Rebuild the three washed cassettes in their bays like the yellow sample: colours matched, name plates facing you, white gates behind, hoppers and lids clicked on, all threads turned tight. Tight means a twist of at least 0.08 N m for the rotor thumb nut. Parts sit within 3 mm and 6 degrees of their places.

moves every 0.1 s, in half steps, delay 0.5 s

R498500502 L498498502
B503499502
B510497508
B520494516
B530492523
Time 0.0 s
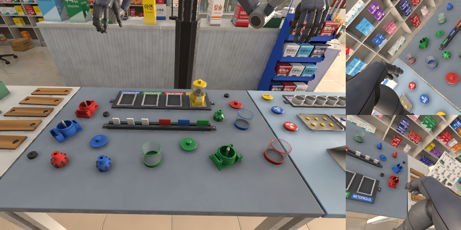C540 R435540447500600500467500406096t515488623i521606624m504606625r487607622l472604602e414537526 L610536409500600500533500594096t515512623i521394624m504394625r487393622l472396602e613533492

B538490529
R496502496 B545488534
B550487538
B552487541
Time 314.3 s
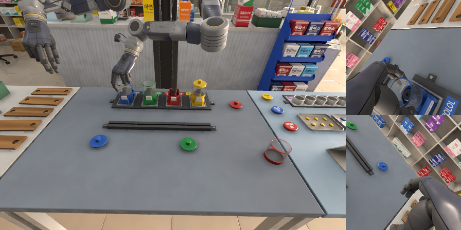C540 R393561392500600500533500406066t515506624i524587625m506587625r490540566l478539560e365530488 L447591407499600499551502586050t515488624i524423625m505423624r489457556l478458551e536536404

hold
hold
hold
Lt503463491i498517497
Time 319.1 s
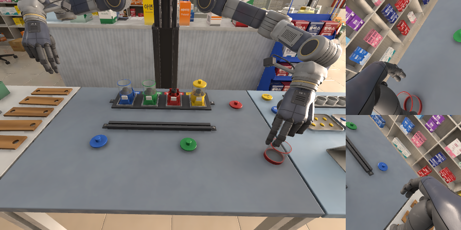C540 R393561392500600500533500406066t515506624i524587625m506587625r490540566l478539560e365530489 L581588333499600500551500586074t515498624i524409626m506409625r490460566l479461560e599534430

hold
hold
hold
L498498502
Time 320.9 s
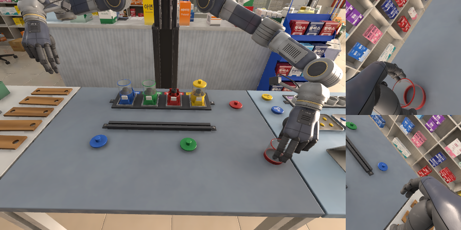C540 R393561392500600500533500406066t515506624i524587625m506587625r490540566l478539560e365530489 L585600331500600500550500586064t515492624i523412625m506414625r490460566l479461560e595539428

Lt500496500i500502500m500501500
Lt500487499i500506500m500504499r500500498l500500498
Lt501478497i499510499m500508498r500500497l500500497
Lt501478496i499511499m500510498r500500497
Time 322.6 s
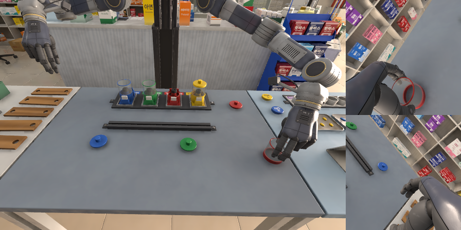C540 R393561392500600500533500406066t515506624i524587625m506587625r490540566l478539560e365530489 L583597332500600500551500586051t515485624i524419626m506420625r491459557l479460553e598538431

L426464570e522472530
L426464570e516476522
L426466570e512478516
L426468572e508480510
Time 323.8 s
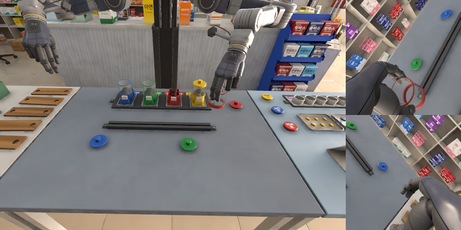C540 R393561392500600500533500406066t515506624i524587625m506587625r490540566l478539560e365530488 L537574375500600500550500586051t515485624i524419626m506420625r490458556l478459551e611524447

L428514570e454512434
L438538560e450524440
L452558546e454540456
L474558526e474542482
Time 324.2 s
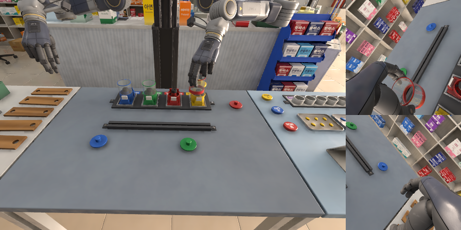C540 R393561392500600500533500406066t515506624i524587625m506587625r490540566l478539560e365530488 L518570393500600500551500586051t515485624i524419626m506420625r490458556l478459551e607524438

L494546510e494530502
L502526504
hold
hold
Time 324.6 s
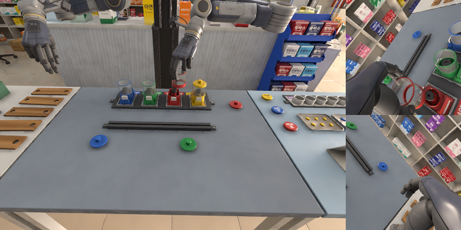C540 R393561392500600500533500406066t515506624i524587625m506587625r490540566l478539560e365530488 L505576405500600500551500586051t515485624i524419626m506420625r490458556l478459551e596529426

hold
L502502500
L504506500
L504510502
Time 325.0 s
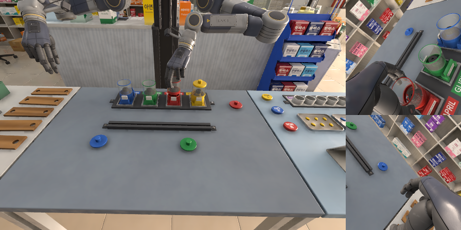C540 R393561392500600500533500406066t515506624i524587625m506587625r490540566l478539560e365530489 L502585407500600500550500586051t515485624i524419626m506420625r490458556l478459551e595534426

L502514502
L500512502
L500510502
L502508502
L502506502
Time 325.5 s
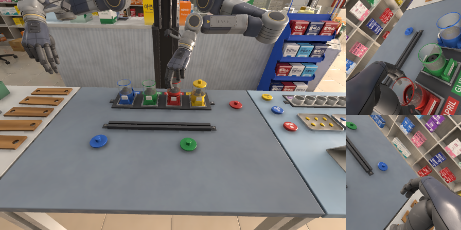C540 R393561392500600500533500406066t515506624i524587625m506587625r490540566l478539560e365530488 L503586407500600500551500586051t515485624i524419626m506420625r490458556l478459551e596534426

L502504502
hold
hold
L502508502t503467492i498518497m500516496r500499500
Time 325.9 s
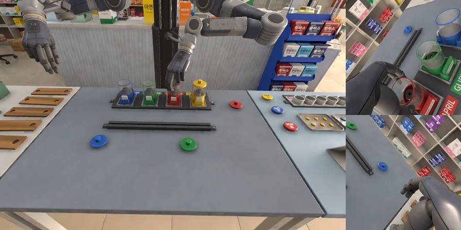C540 R393561392500600500533500406066t515506624i524587625m506587625r490540566l478539560e365530488 L503589407500600500551500586051t515485624i524419626m506420625r490458556l478459551e596536427

L502516502t504461488i498521496m500519494
L502522502t504459487i498522496m500520494
L502528502t503459487
L502532502
L504534502
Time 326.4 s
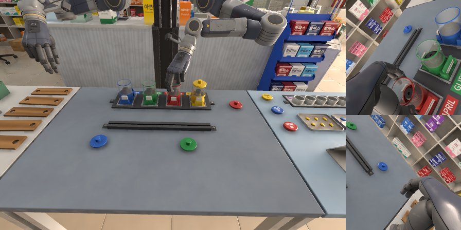C540 R393561392500600500533500406066t515506624i524587625m506587625r490540566l478539560e365530488 L503589407500600500551500586051t515485624i524419626m506420625r490458556l478459551e596536427

L502534504t504461489i498520497m499518496
Lt504462490i498518497m499517497
L504532504t504463490m500516497
Lt504465491i499517497m500515497
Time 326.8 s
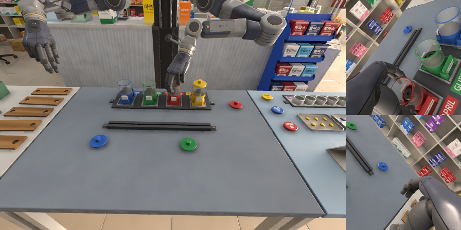C540 R393561392500600500533500406066t515506624i524587625m506587625r490540566l478539560e365530488 L502590407499600499551501586049t515485624i524420625m506421624r490457556l478459551e596537428

Li499516498m500514498
L504530504504500498500t504466492
Lt504465492
L504524504t505464491i499517497m501515497
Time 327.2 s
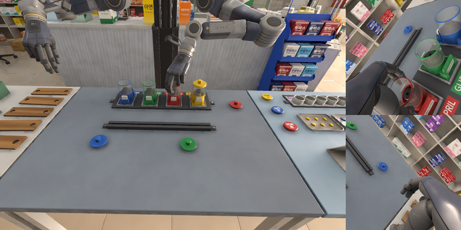C540 R393561392500600500533500406066t515506624i524587625m506587625r490540566l478539560e365530488 L502591406499600498551502586050t513486624i523421625m506422623r490457556l478459551e596538428

L504512504e498496496
L504502504t503473494i499513498m500512498
L502500504t500491499i499504500m499504500
Lt499501500i499499500m499500500
L502500504t499502500i499498500m500498500
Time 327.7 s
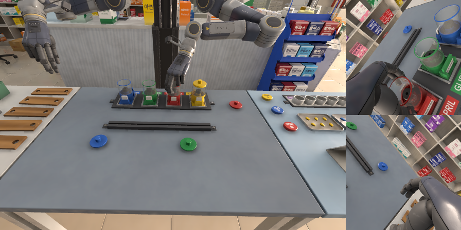C540 R393561392500600500533500406066t515506624i524587625m506587625r490540566l478539560e365530488 L502592406499600498551502586050t513486624i524421625m505422624r490457556l478459551e596538429

L502496504t500503500i500497500m500497500
L502476502t500503500i500496500m500496500
L502454498t502494500i500504500m501503501r500503510l501502509
L506442474t502492500i500508500m501507501
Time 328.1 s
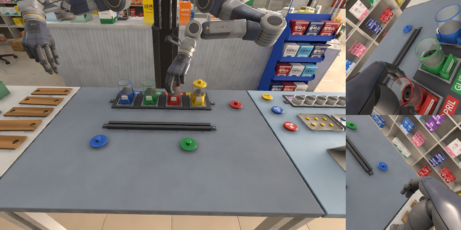C540 R393561392500600500533500406066t515506624i524587625m506587625r490540566l478539560e365530488 L503591406500600500551501586051t514487624i524420625m505421624r490457556l478459551e596537428

L510444448t502484499m501506500r500501507l500501506e510450494
L516468420t502479497i499509499m500508498r500499499l500500499e510460500
L520494404t501480496i499510499m500509498r500500497e506478502
L522510400t499503501i500502500m500502501r500500501l500500501
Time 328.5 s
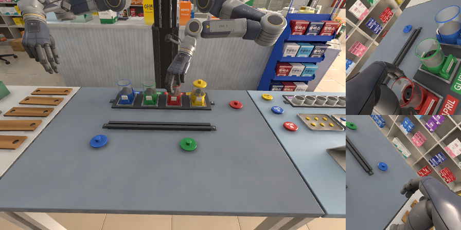C540 R393561392500600500533500406066t515506624i524587625m506587625r490540566l478539560e365530488 L503587407500600500551500586058t513490624i524417625m505417624r490457556l478459551e596534427

L522518400t500501501i500501500m500501501
L520524402t499511503i501497501m500499502r500500502
L520528402r500500501e480508482
L520532402e476506478
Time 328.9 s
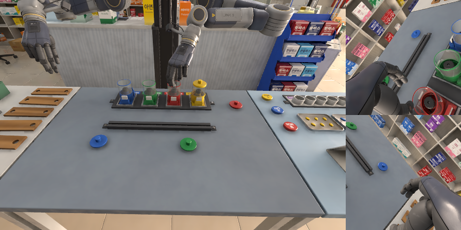C540 R393561392500600500533500406066t515506624i524587625m506587625r490540566l478539560e365530488 L505578393500600500551500586029t516471623i523428625m506427624r490459564l479461558e598526426

L520534404e472510476
L518538410e468518476
L516542418e464522476
L512542444
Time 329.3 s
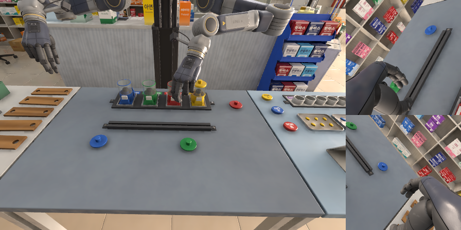C540 R393561392500600500533500406066t515506624i524587625m506587625r490540566l478539560e365530489 L510583370500600501551500586030t515474624i523429625m506429625r490460565l478461559e595527424

L508536474
L504522494
hold
L500500502
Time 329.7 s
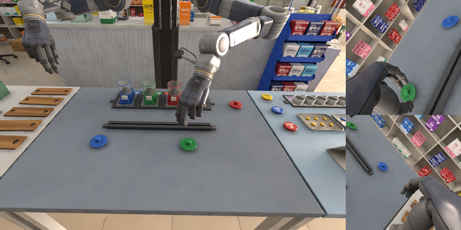C540 R393561392500600500533500406066t515506624i524587625m506587625r490540566l478539560e365530489 L514591348500600501551500586034t515477625i524428625m506429626r490460566l478461559e588531418

hold
hold
L502510502
L502520500
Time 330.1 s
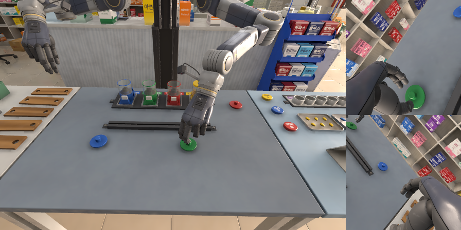C540 R393561392500600500533500406066t515506624i524587625m506587625r490540566l478539560e365530489 L515597342500600500551500586034t515477625i524428625m506429626r490460566l478461559e586534418

L502528500
L502530502t500495500i500504500m500505500
L502524502i500505500
L502516502t500497499i500501499m500502499
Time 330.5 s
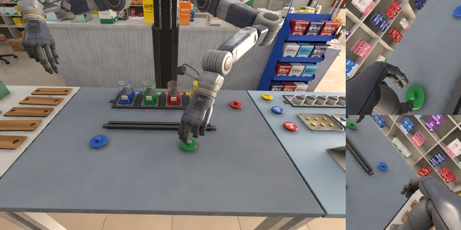C540 R393561392500600500533500406066t515506624i524587625m506587625r490540566l478539560e365530489 L515598342500600500551500586034t515477625i524428625m506429626r490460566l478461559e586534418

Lt501490498i499504499m500504498r500500499l501500499
Lt500499500i500502500m500501500r500500501l501500500
Lt500499501m500503501
Lt500499501i500508501m500504501r500500501
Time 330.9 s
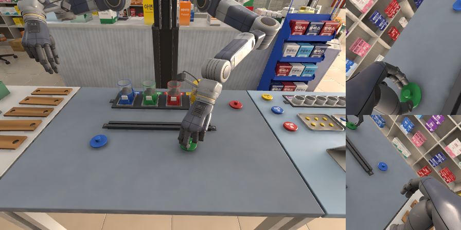C540 R393561392500600500533500406066t515506624i524587625m506587625r490540566l478539560e365530489 L515604342500600500551500586027t515474625i524431625m506433626r490460566l478461559e584538418

Lt500497500i500504500m500505500
Lt500495500i500506500m500506500
Lt500497499i500503499m500502499
Lt501489496i499506498m500505497r500500498l500500498
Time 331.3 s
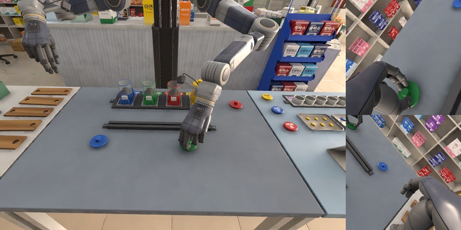C540 R393561392500600500533500406066t515506624i524587625m506587625r490540566l478539560e365530489 L515605342500600500551500586021t515470624i524434625m506435625r490460566l479461559e584538418

Lt502482494i498509497m500508496r500500497
Ll500500497
Lt501488496i499506498m499505498r500500497
Lm499506497r500500497l501500498
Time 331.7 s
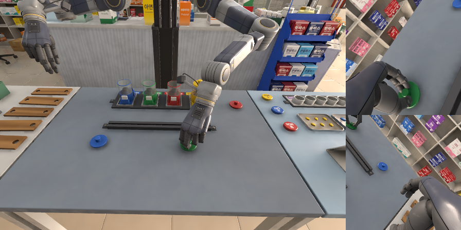C540 R393561392500600500533500406066t515506624i524587625m506587625r490540566l478539560e365530489 L515605342500600500551500586012t515468624i524440625m506440625r490460566l479461559e584538418

Li499507498r500500497l501499498
Lr500500497l500499498
hold
L500496502m500505498r500500497l500500498e498490494
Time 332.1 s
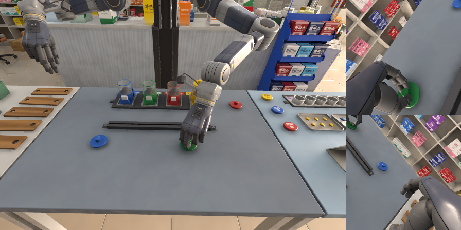C540 R393561392500600500533500406066t515506624i524587625m506587625r490540566l478539560e365530489 L515605342500600500551500586010t516465624i523441625m506440625r490460563l479461557e584538418

L498480508
L492460518r500499498l500499498
L478448538
L464446562
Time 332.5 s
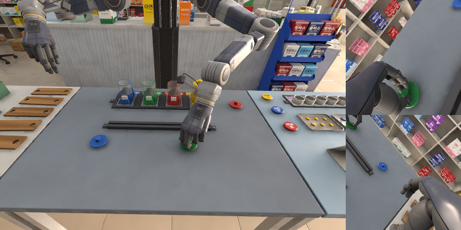C540 R393561392500600500533500406066t515506624i524587625m506587625r490540566l478539560e365530489 L515605342500600500551500586010t515466624i523441625m506441625r491460560l479460554e584538418

L458448574t500488496r499499499l500499499e510474500
L456454578t501486495i499508497m500506497
L454458580t501484494i499509497m500507497r499499499
L452460580t502482493i498509496m500508496r500498499
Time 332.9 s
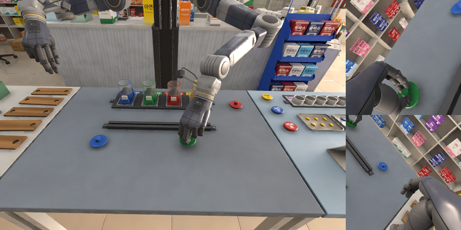C540 R393561392500600500533500406066t515506624i524587625m506587625r490540566l478539560e365530489 L512598346500600500551500586010t515466624i524441625m506441625r491459557l479459552e586534418

L452462582e486486486
L452464582t501481493i498510496m500509496e476484480
L452468584t501482494e472490478
L452470584e462490474
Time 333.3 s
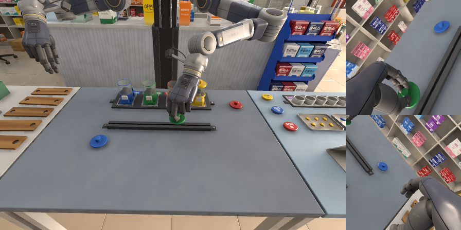C540 R393561392500600500533500406066t515506624i524587625m506587625r490540566l478539560e365530489 L502588363500600500550500586009t515465624i524441625m506441625r490458556l478458551e588530418

L452472584e454494472
L450476584e444494468
L450482584e432498468
L456490578e432500472
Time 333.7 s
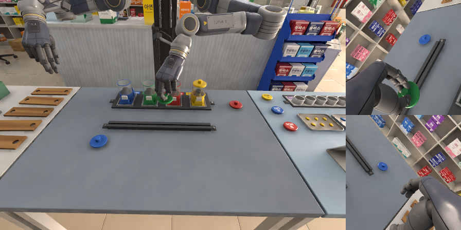C540 R393561392500600500533500406066t515506624i524587625m506587625r490540566l478539560e365530489 L491580381500600500550500586009t515465623i524442625m506440625r490457556l478458551e584528414

L470506556
L484520532
L494514516t502484495i498508498m499508497
L500504506t502488496i498506498m499507498
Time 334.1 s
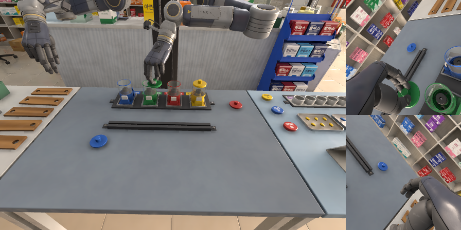C540 R393561392500600500533500406066t515506624i524587625m506587625r490540566l478539560e365530489 L480575399500600500551500586009t515465624i524442625m507440625r490457556l478458551e571526408

hold
Lm500507497
Lt501487496
hold
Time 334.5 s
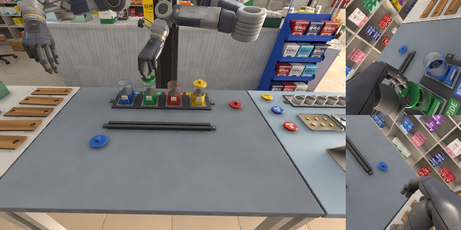C540 R393561392500600500533500406066t515506624i524587625m506587625r490540566l478539560e365530488 L475577408500600500550500586009t515465624i524442625m506440625r490457556l478458551e563528405

hold
L504500500
hold
hold
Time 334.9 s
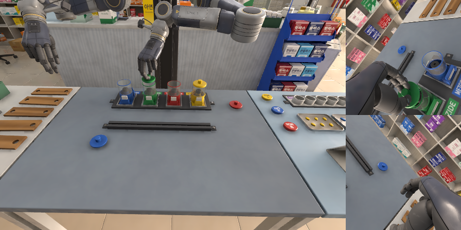C540 R393561392500600500533500406066t515506624i524587625m506587625r490540566l478539560e365530489 L475577408500600500551500586009t515465624i524441625m506441625r490457556l478458551e563528405

hold
L502502502
L502508502
L502510500
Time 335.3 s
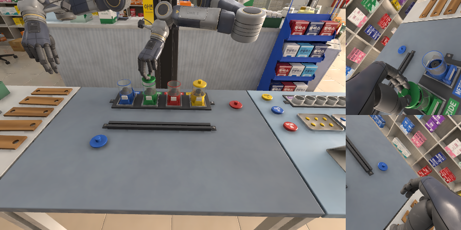C540 R393561392500600500533500406066t515506624i524587625m506587625r490540566l478539560e365530489 L475577407500600500551500586010t515466624i524442625m506441625r490457556l478458551e564528405

L502512500
L502512502
L502508502
L500506502
hold
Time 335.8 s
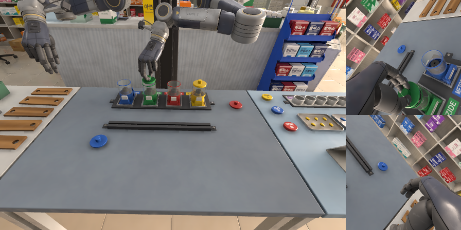C540 R393561392500600500533500406066t515506624i524587625m506587625r490540566l478539560e365530489 L475579407500600500551500586010t515466624i524442625m506441625r490457556l478458551e564529405

L502502502
hold
Lt501486495i499507498
Lt501483494i498508497m500507497
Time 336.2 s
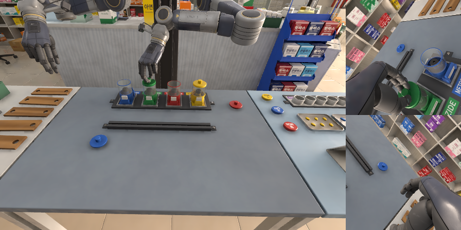C540 R393561392500600500533500406066t515506624i524587625m506587625r490540566l478539560e365530489 L475581407500600500551500586010t515466624i524442625m506441625r490457556l478458551e564531406

Lt502480492i498510496m500509496
L502506502
L502512502t502481493
L502518502i498509497
L502524502e500502500
L502528502e498508502
L502530502e502512502
L502532502e500512502
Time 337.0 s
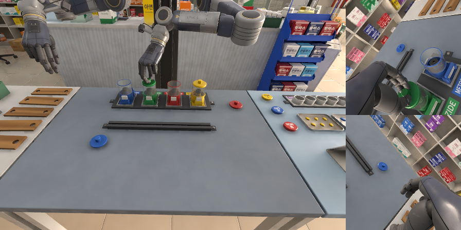C540 R393561392500600500533500406066t515506624i524587625m506587625r490540566l478539560e365530488 L475581407500600500551500586009t515465624i524442625m506441625r490457556l478458551e564531406

Le500514502
hold
L502530502
L502520502
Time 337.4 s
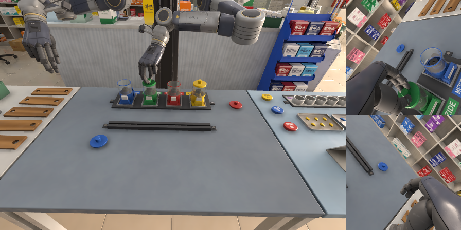C540 R394561392500600500533500406066t515506624i524587625m506587625r490540566l478539560e365530488 L475582407499600499551501586009t515466624i524442625m506441625r490457556l478458551e564530406

L502510502
L502502502
L502494504
L502492504
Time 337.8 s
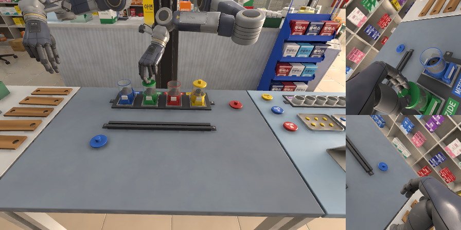C540 R394561392500600500533500406066t515506624i524587625m506587625r490540566l478539560e365530488 L475582407499600500551501586009t515466624i524442625m506441625r490457556l478458551e564531406

L502490504t501484494i498508497m499508496
Lt501487496i499507498m499506497
hold
hold
